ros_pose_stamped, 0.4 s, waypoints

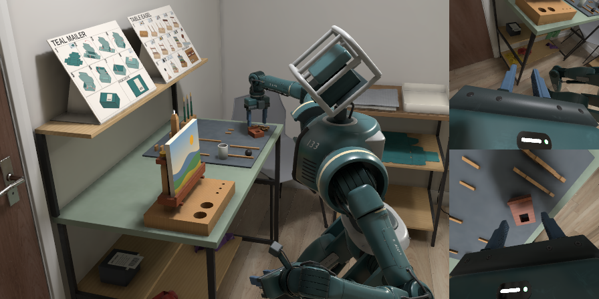R 183 -763 75, 1 1 -100, -93 -37 -1, 68. L 312 357 73, 44 -76 -48, -87 -50 -1, 32. Base. Camera 441 1317 835, -5 -92 -39, -100 6 -3
right_pose: {position: {x: 0.1834, y: -0.7627, z: 0.0750}, orientation: {x: -0.828, y: 0.561, z: -0.002, w: 0.006}}
right_gripper: {position: 0.0681}
left_pose: {position: {x: 0.3116, y: 0.3568, z: 0.0727}, orientation: {x: 0.745, y: -0.433, z: 0.441, w: 0.252}}
left_gripper: {position: 0.0317}
base: {forward: 0.0000, left: 0.0000, turn_left: 0.000}

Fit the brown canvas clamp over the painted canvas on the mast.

right_pose: {position: {x: 0.1878, y: -0.7671, z: 0.0229}, orientation: {x: -0.828, y: 0.561, z: -0.006, w: -0.003}}
left_pose: {position: {x: 0.3116, y: 0.3568, z: 0.0728}, orientation: {x: 0.745, y: -0.433, z: 0.441, w: 0.252}}
base: {forward: -0.0002, left: -0.0002, turn_left: 0.000}
